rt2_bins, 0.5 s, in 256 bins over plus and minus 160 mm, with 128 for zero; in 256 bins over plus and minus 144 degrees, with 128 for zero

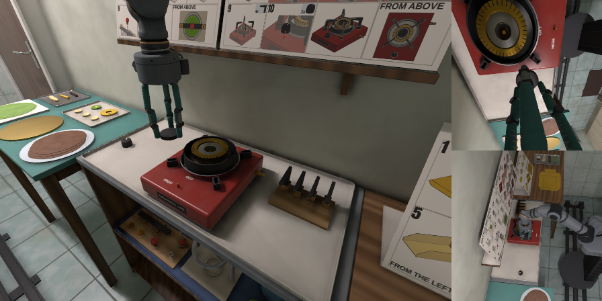R 591 49 155, 0 0 -100, -78 -62 0, 53. Base. Camera 250 -372 434, 69 46 -56, 56 -83 0

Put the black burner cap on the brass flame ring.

0 158 51 127 128 128 126 168 128 128 128
